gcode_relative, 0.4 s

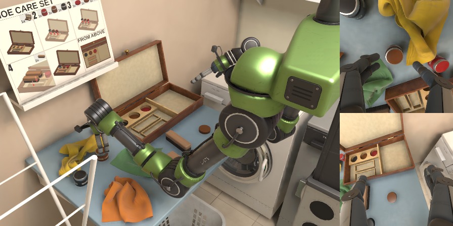R 528 -240 1102, 64 0 -77, -14 -98 -11, 126, tips 0 -75 146, 12 74 147, -12 74 147. L 680 250 953, 10 -5 -99, 90 -42 11, 72, tips 0 45 146, 12 -44 147, -12 -44 147. Base. Camera -179 808 1815, 53 -61 -59, -75 -66 -1

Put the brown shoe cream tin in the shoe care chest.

T2 G91 G1 X-1.1 Y-0.1 Z-26.9 A0.0 B0.0 C0.0 S71.9
